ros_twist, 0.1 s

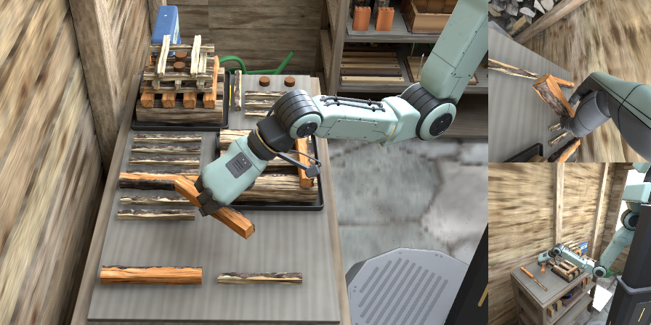R 391 521 125, 50 -5 -87, 12 99 1, 13, tips 19 33 148, 21 77 150, 9 54 76, -14 51 67. Base. Camera -137 1154 1015, 42 -59 -69, -81 -59 1

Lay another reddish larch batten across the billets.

twist: {linear: {x: 0.004, y: -0.214, z: 0.004}, angular: {x: 0.03, y: -0.02, z: -0.71}}
gripper: {position: 0.000}
thumb: {thumb_x: 0.000, thumb_y: 0.000, thumb_z: 0.000}
index: {index_x: 0.000, index_y: 0.000, index_z: 0.000}
middle: {middle_x: 0.000, middle_y: 0.000, middle_z: 0.000}
ring: {ring_x: 0.000, ring_y: 0.000, ring_z: 0.000}
cmd_vel: {linear: {x: 0.000, y: 0.000}, angular: {z: 0.00}}
